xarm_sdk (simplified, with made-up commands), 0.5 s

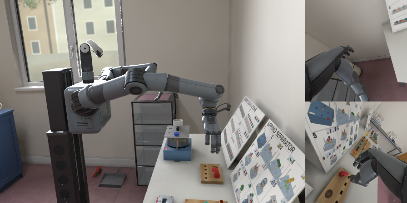R 664 -302 142, -2 0 -100, -6 -100 0, 29, tips 17 24 123, 26 69 124, 6 70 124, -13 40 67. L 461 386 213, 1 0 -100, -91 -40 -1, 96, tips 17 32 109, 31 -126 110, 6 -127 111, -20 -126 107. Base. Camera 479 -1294 573, -7 97 -22, 100 6 -5
right.set_servo_cartesian([664.5, -302.0, 142.5, 180.0, 1.2, -3.2])
right.set_gripper_position(260)
right.move_thumb(17.1, 23.7, 123.1)
right.move_index(25.6, 69.5, 124.3)
right.move_middle(5.6, 69.8, 124.3)
right.move_ring(-13.1, 40.5, 67.1)
left.set_servo_cartesian([461.1, 385.7, 213.2, -179.7, 0.0, -66.2])
left.set_gripper_position(850)
left.move_thumb(17.1, 32.0, 109.4)
left.move_index(31.3, -125.7, 110.3)
left.move_middle(5.6, -126.9, 111.2)
left.move_ring(-20.0, -126.4, 107.5)
base.move(0.0, 0.0, 0.0)

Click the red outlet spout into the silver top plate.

right.set_servo_cartesian([673.1, -317.6, 82.4, 180.2, 0.1, -5.8])
right.set_gripper_position(265)
right.move_thumb(17.2, 23.4, 123.2)
right.move_index(25.5, 69.7, 124.4)
right.move_middle(5.6, 70.5, 124.3)
right.move_ring(-13.1, 40.5, 67.2)
left.set_servo_cartesian([460.9, 386.0, 213.1, -179.7, 0.0, -66.2])
left.move_thumb(17.0, 32.4, 109.7)
left.move_index(31.0, -125.4, 110.3)
left.move_middle(5.6, -126.6, 111.5)
left.move_ring(-20.3, -126.4, 107.4)
